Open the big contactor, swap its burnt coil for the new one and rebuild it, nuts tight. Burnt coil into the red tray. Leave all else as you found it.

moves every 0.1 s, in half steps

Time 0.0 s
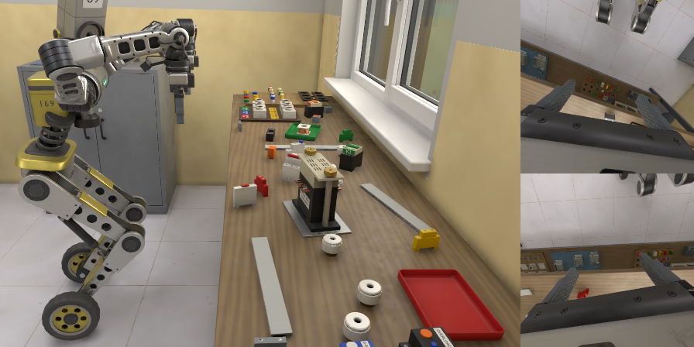C523 R445579542500600500477500597110e381537510 L434579635500600500477500597110e397536695

hold
R500496500 L500496500
R500486500e500486500 L500486500e500486500
R500472500e500472500 L500472500e500470500
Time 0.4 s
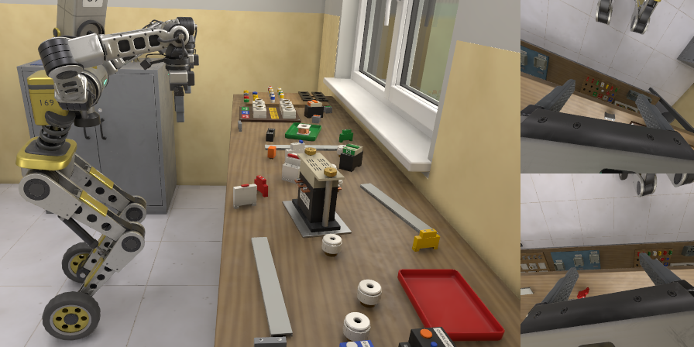C523 R445577542500600500477500597110e381536510 L435577635500600500477500597110e397535695

R500460500e500460500 L500460500e500460500
R500450500e501454502 L500450500e499456498
R500446500e499452503 L500446500e499454498
R500452500e501454502 L500452500e499456498
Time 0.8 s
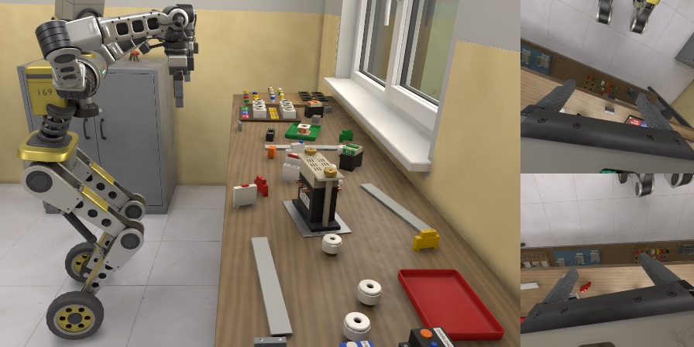C523 R445566542500600500477500597110e381526511 L434567635500600500477500597110e397526695

R500460500e500458500 L500460500e500458500
R500460500e500460500 L500460500e500458500
R500460500e500460500 L500458500e500458500
R500460500e500460500 L500458500e500458500
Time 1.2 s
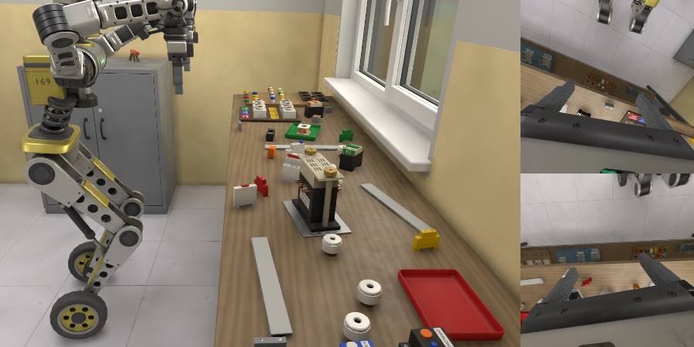C523 R445558542500600500477500597110e381517511 L434558635500600500477500597110e397517695

R500462500e500460500 L500462500e500460500
R500462500e500462500 L500464500e501462502
R500460500e500460500 L500460500e500460500
R500460500e500460500 L500460500e500460500
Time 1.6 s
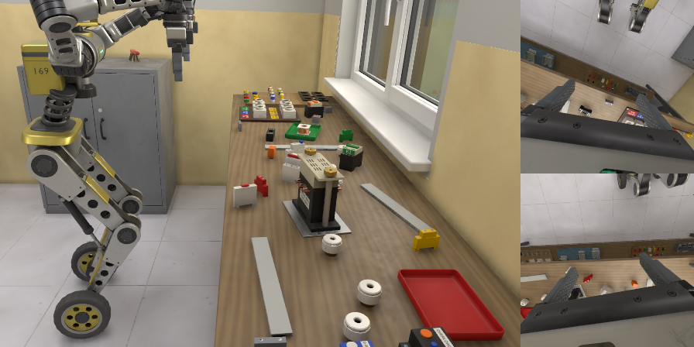C523 R445549542500600500477500597110e381509511 L435549635500600500477500597110e397509695

R500462500e500460500 L500462500e501462502
R500470500e501464496 L500472500e503464503
R500484500e501476496 L500484500e501474504
hold
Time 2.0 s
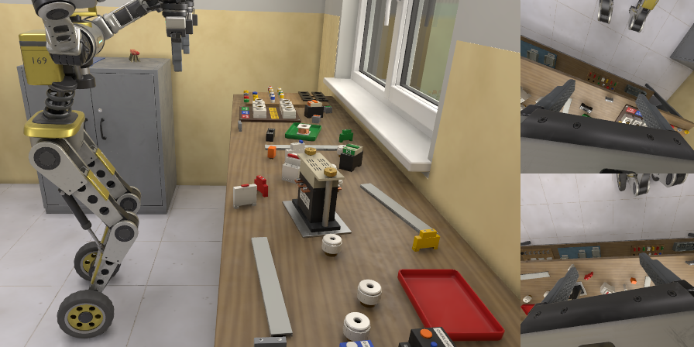C523 R445544542500600500477500597110e381502510 L434544635500600500477500597110e397501695

hold
L500498500
hold
hold
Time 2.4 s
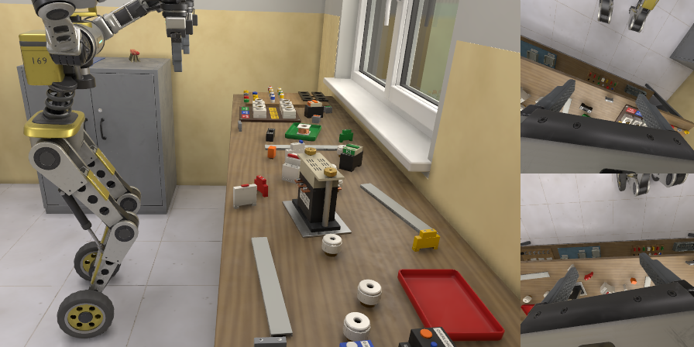C523 R445544542500600500477500597110e381502510 L434544635500600500477500597110e397501695

L504506534500516500500
L509514568500530500500
L512518591500538500500
L510518593500538500500
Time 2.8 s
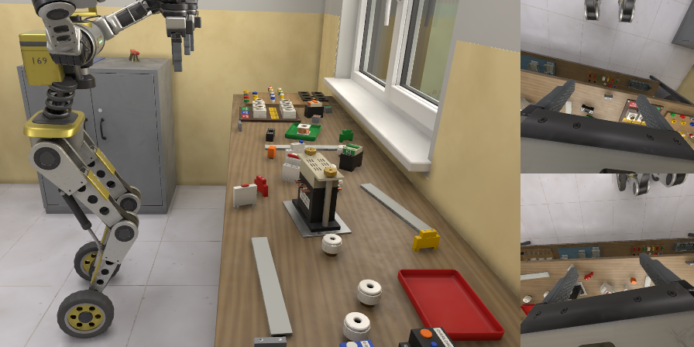C523 R445544542500600500477500597110e381502510 L436547649500600500499500600110e396505705

L510520593500538500500
L510520593500538500500e476522564
L511520595500538500500e472520559
L511520595500538500500e471522555
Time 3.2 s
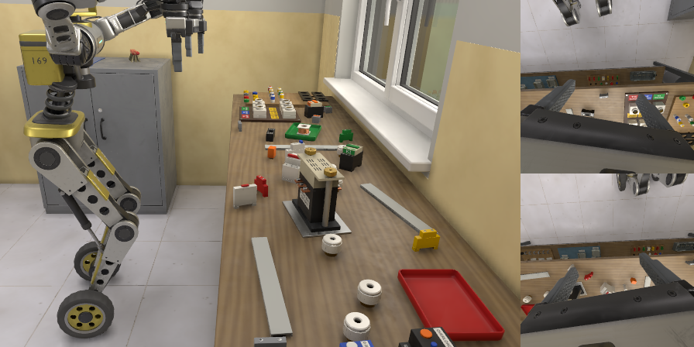C523 R445544542500600500477500597110e381502510 L438552669500600499526501596110e390510720

L511520595503538501500
L511518595502536499500
L510520593500536500500
L510520593500538500500
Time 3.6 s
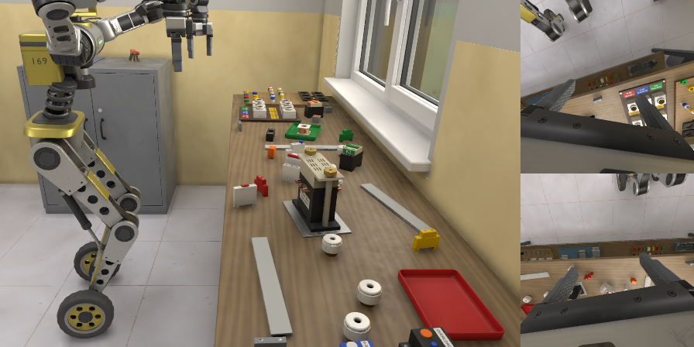C523 R445544542500600500477500597110e381502510 L440556689500600499551501586110e384516730

L512522593502538499500
L512526591502538499500e473516529
L509536581500538500500
L508544567500538500500
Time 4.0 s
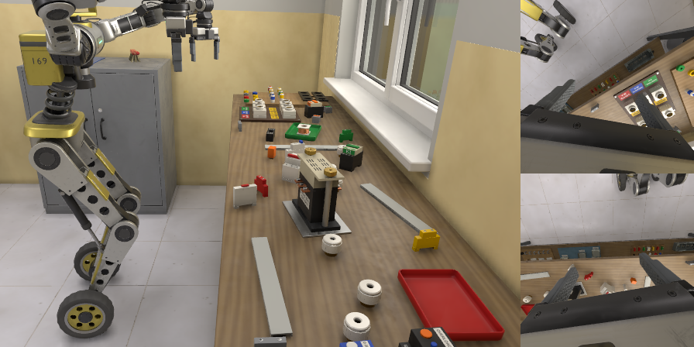C523 R445544542500600500477500597110e381502510 L443563708500600499573501568110e379521737

L505548544502538499500
L503544524502536499500
L500526508500522500500
L501510502500508500500
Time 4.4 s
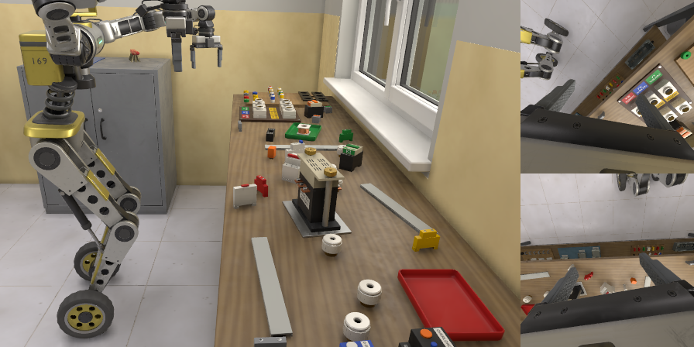C523 R445544542500600500477500597110e381502510 L443570712500600500585500552110e377525739

hold
hold
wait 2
R499500496502502499500
R500502492504506499500
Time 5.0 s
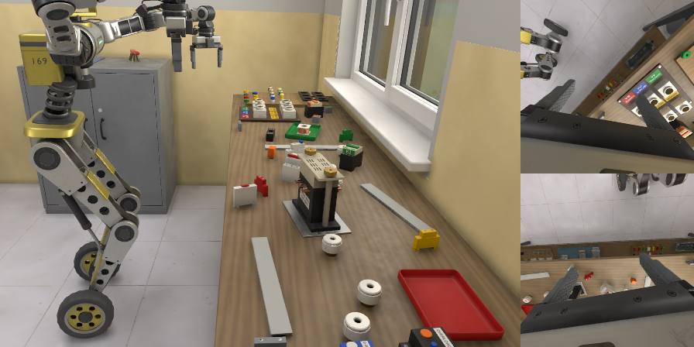C523 R445544542500600500478500597110e381502510 L443570712500600500585500552110e377525739

R498504488508510498500
R499504484510512497500e487518485
R498506482511514496500e485520484
R499510484513516496500e484528482
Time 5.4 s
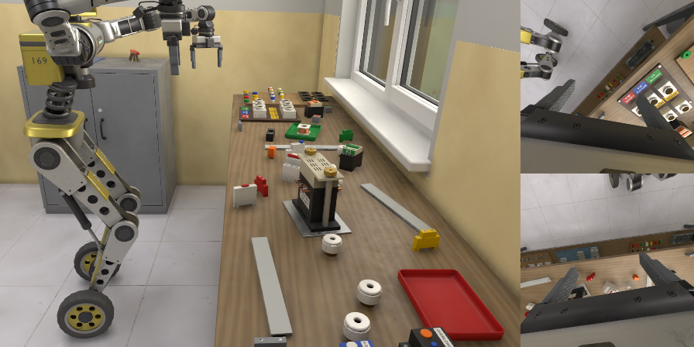C523 R444545539502600507486493599110e378506507 L443570712500600500585500552110e377525739

R501514483516518497500e485538479
R502516485518518498500e487544479
R503520489520518498500e485546479
R505524494522518497500e492552482
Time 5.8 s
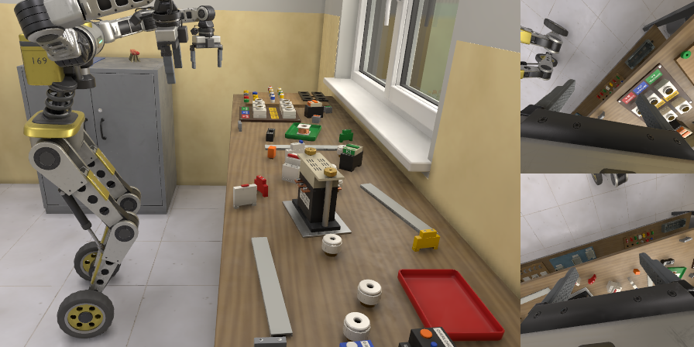C523 R445549536506598520499480598110e376515503 L443570712500600500585500552110e377525739

R509526503525518499500
R514526512525516500500
R517526522526514502500e512560492
R521526533526512502500e522566495
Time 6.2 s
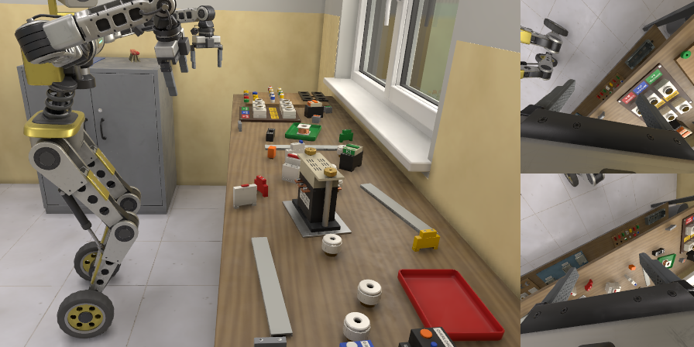C523 R447554538510592537510462592110e376527500 L443570712500600500585500552110e377525739

R524524545526508502500e530566503
R529518558526506502500e538560507
R530514568523504506500e547552515 Le499496498
R533516578521508512500e560542523
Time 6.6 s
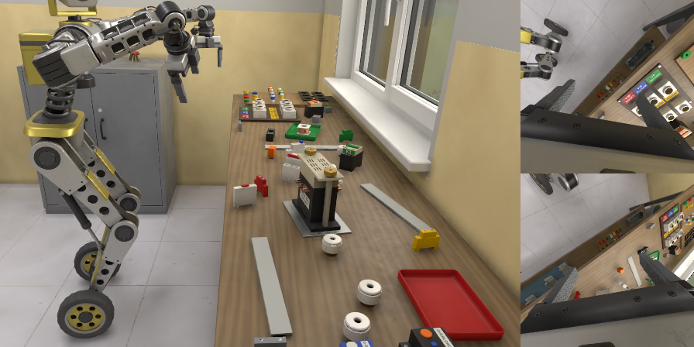C523 R453559549509585552516447583110e384540501 L443570712500600500585500552110e377525739

R539522591517518526500e573540534
R540534596510528539500e581534544 L500498500
R534540590500536546500e576524548
R529540585492540549500e572512551
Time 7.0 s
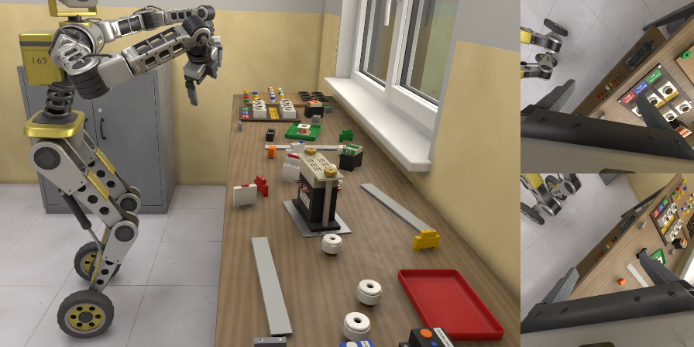C523 R461565568498582558545449574110e400547510 L443570712500600500585500552110e377524739

R524534583485540545500e569496552
R521530581479540540500e563488554
R519522576473540534500e560478557
R517518568468540527500e556476560
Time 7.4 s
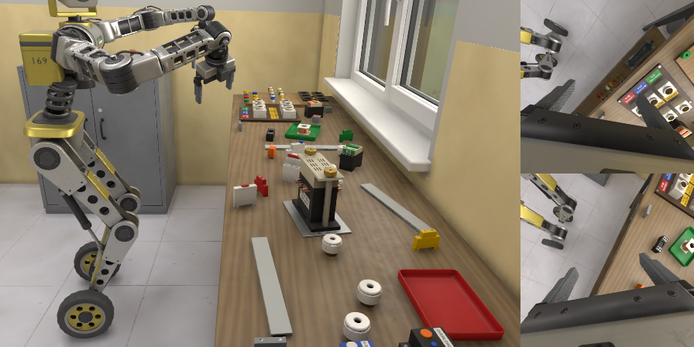C523 R465572586488588547576478561110e414545522 L443570712500600500585500552110e377524739

R515512562469538520500e550472560
R515508554469538514500e543464556
R516502543467538508500e535458552
R515498535468538504500e528458550 Le500500500
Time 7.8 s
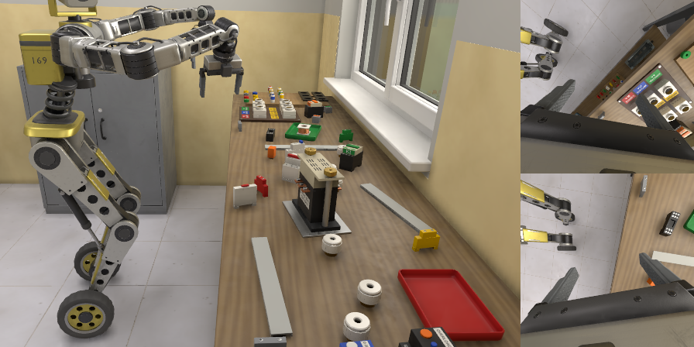C523 R469573597488595528592500540110e424538534 L443570712500600500585500552110e377524739

R515496529471534501500e523462547
R515494522474532496500e517464541
R514490517477530494500e514462538
R512490511481526493500e510468531
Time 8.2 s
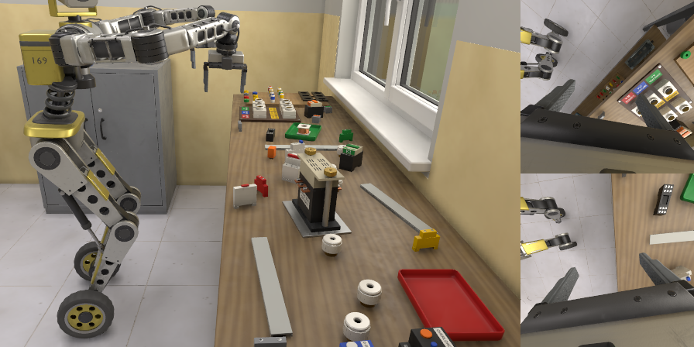C523 R472572602494599510599504516110e428530544 L443570712500600500585500552110e377524739

R511492507483520493500e506474525
R510492505487516493500e504480520
R508494504492512494500e502486512
R505498503495506497500
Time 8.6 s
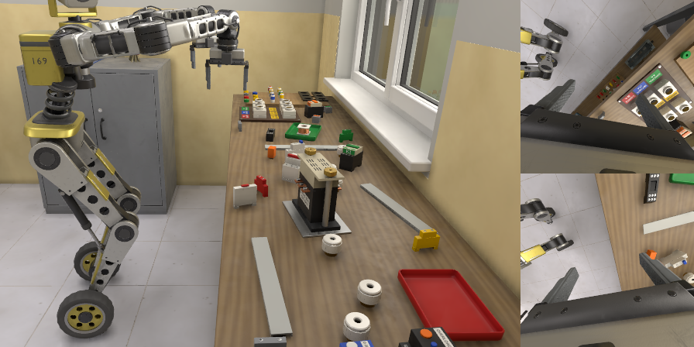C523 R474570604500600501600500503110e429525548 L443570712500600500585500552110e377524739

hold
hold
hold
B500500498
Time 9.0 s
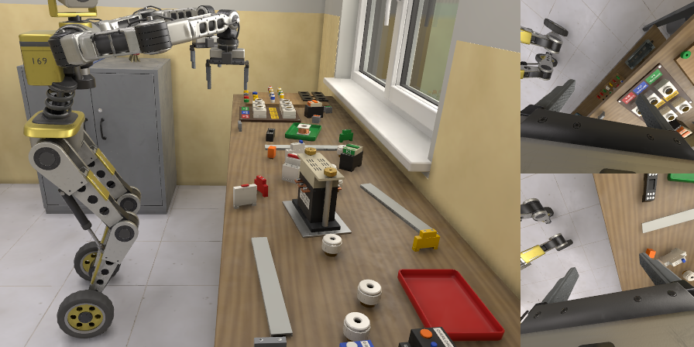C523 R474570604500600500600500502110e429525549 L443570712500600500585500552110e377525739

B500500493
B500500484
B500500475
R499500498 L501500497 B500500466
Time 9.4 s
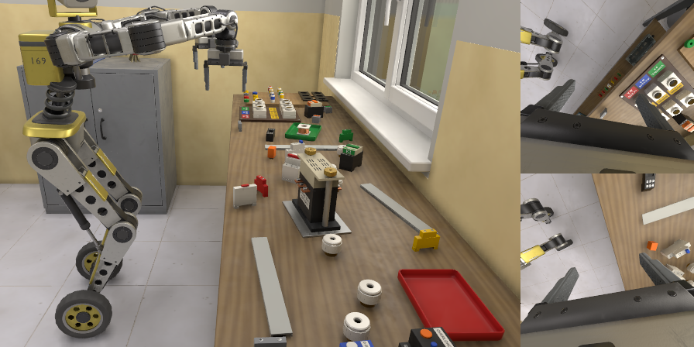C523 R473570596500600500600500497110e426525545 L448570706500600500588500547110e382525737

R499500498500502500500 B500500457
B500500449
R499500498 B500500443
L501500497 B500500437
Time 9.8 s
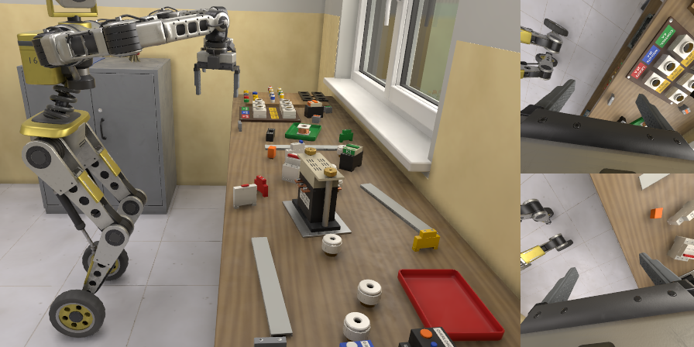C523 R467570575500600500598500481110e413525532 L460570687500600500594500533110e398525729

R499498498 B500500431
B500500425
R499500498 B500500421
L500500500500502500500 B500500419
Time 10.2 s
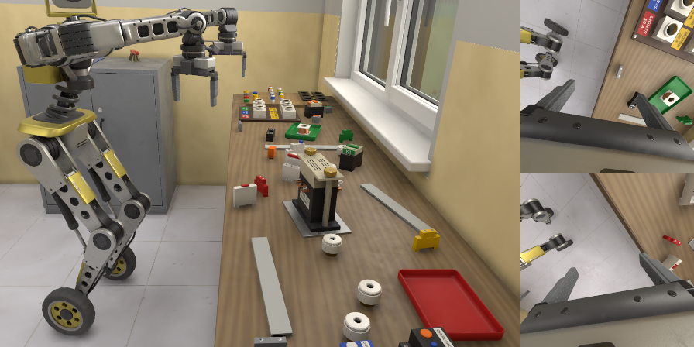C523 R453570546500600500591500459110e392525517 L471570658500600500599500511110e420525712

B500500418
B500500417
B500500416
B500500417
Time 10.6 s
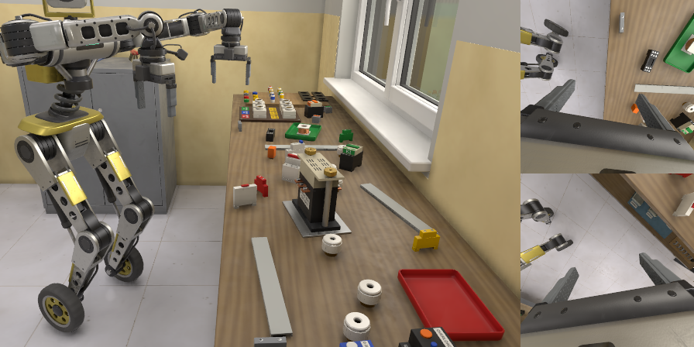C523 R430570519500600500579500438110e364525506 L475570623500600500599500486110e439525689

B500500420
B500500424
B500500428
B500500432
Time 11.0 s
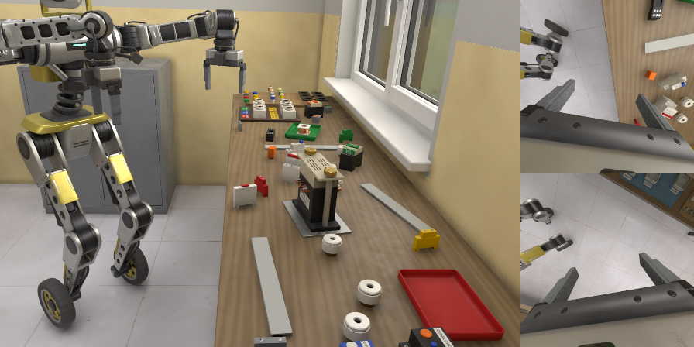C523 R405570501500600500563500422110e337525502 L472570592500600500593500464110e451525663

B500500438
B500500445
L501500502 B500500453
R503500501 B500500460
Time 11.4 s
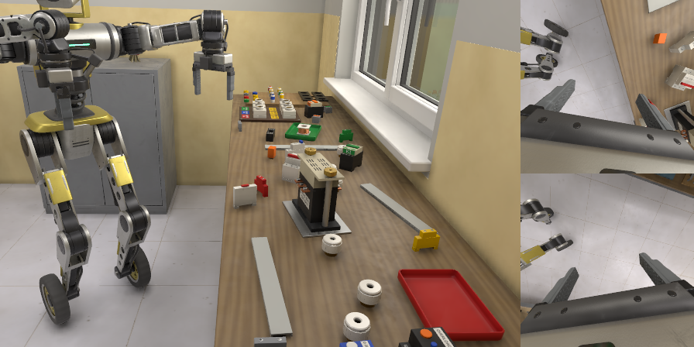C523 R385570491500600500550500413110e316525504 L465570571500600500587500450110e456525643

L501500502 B500500469
B500500478
L501500502500498500500 B500500487
R503500501 L501500504 B501500495
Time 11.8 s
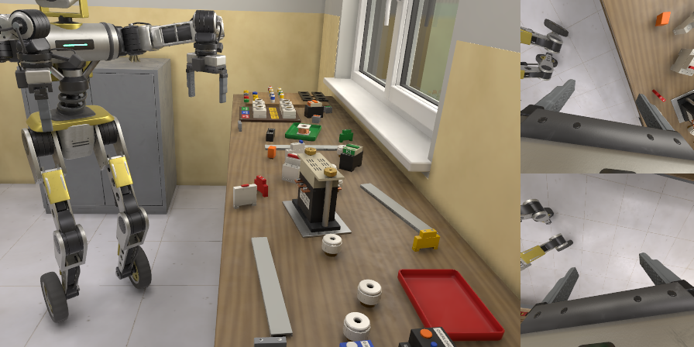C523 R377570488500600500545500411110e308525505 L462570563500600500584500446110e458525635

B506500499
L502500499 B514500500
B524500500
B533500500
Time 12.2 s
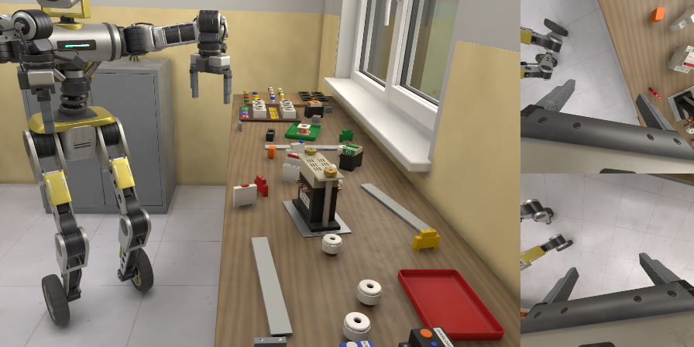C523 R382570483500600500545500411110e312525501 L466570558500600500584500446110e461525630

B541500500
B549500499
B555500499
B561500499
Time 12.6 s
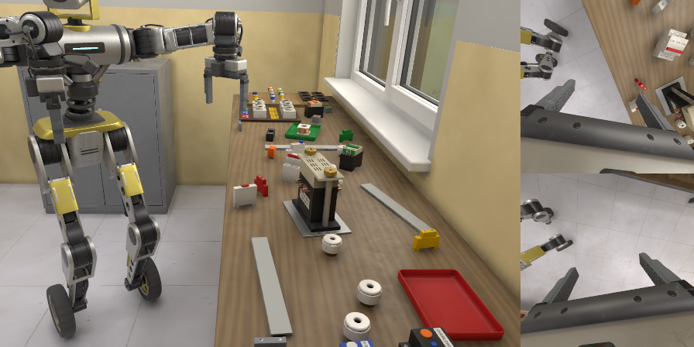C523 R395570466500600500545500411110e324525486 L480570541500600500584500445110e473525615

B565500500
B568500500
B570500500
B572500499
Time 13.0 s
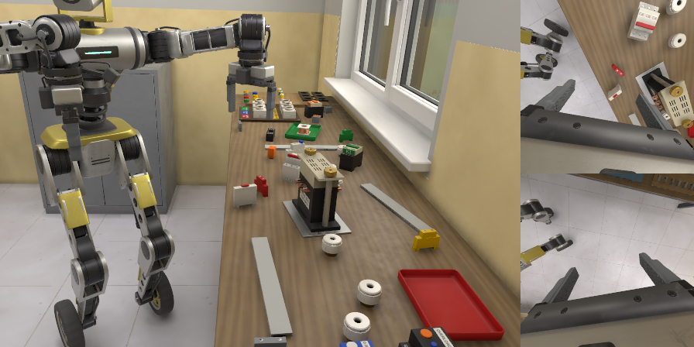C523 R414570443500600500545500410110e342525463 L498570518500600500584500445110e491525592

B571500499
B569500499
B567500500
B563500500
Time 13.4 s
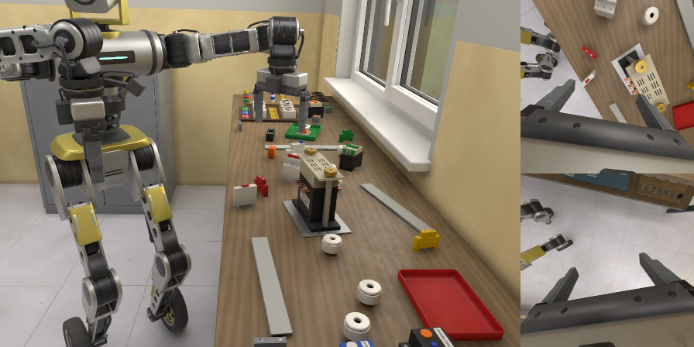C523 R432570420500600500544500410110e360525440 L516570495500600500584500445110e510525569

B558500499
B552500499
B545500500
B537500500
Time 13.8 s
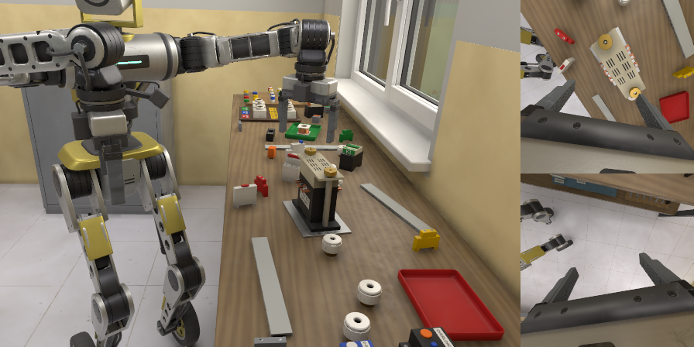C523 R445571403500600500544500410110e374525422 L530570478500600500584500445110e524525551

B528500500
B519500500
B510500500
B503500503
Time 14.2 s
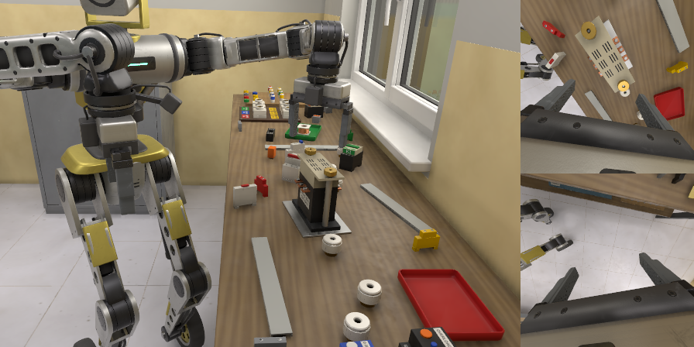C523 R449571398500600500544500410110e380525415 L534570472500600500584500445110e530525544

B500500515
B500500531
R504500501500498500500 L503500503 B500500547
B500500559
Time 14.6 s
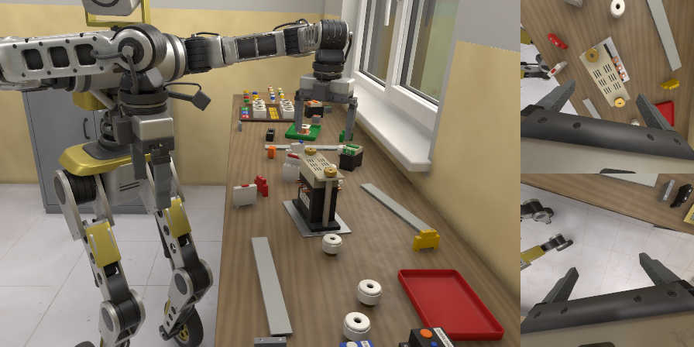C523 R463571403500600500554500416110e389525414 L540570486500600500589500454110e529525554

L501500504 B500500567
R501498502 B501500570
B501500569
B500500563
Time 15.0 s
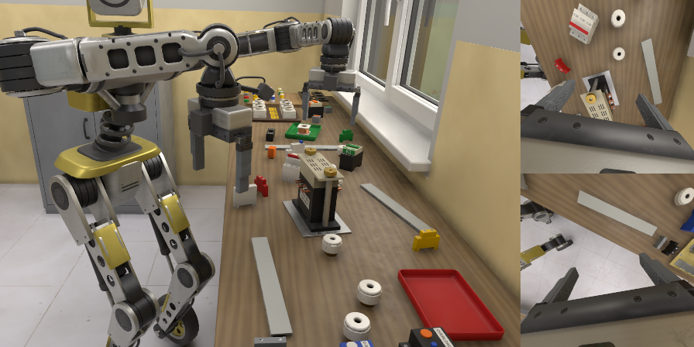C523 R488570418500600500570500429110e414525413 L547570514500600500596500473110e522525578

B500500553
B500500539
L499500498 B500500523
R497502499 L499500496 B500500511
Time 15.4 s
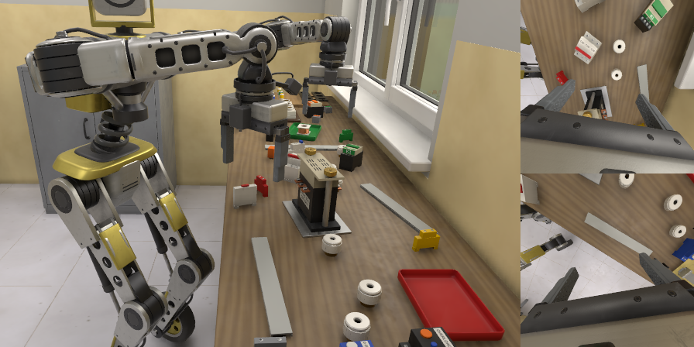C523 R500570427500600500577500436110e429525415 L548570529500600500599500483110e515525592

R497500497 B500500513
R499500498 B500500527
B500500544
L501500504 B500500558
